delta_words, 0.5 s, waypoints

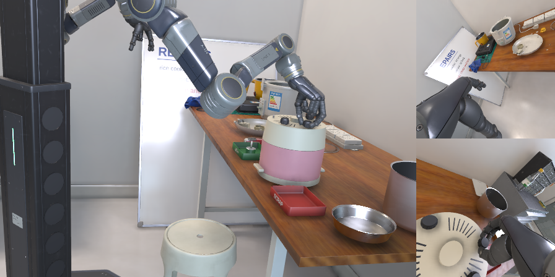R 321 252 1138, -1 100 -1, 88 0 -48, 18, tips 15 31 124, 24 65 125, 6 64 124, -10 40 61, -21 40 55. L -264 112 1633, 0 100 0, -55 0 -83, 96, tips 15 12 123, 23 -106 124, 6 -106 125, -10 -40 66, -21 -39 60. Base. Camera 460, 2 28 96, 100 -9 0

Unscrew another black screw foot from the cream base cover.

R near 2 ccw 59 close 15t502515495i499490498m500494497r499501496l500501497 L right 0t500500500i500500500m500500500r500500500l500500500 B500500500
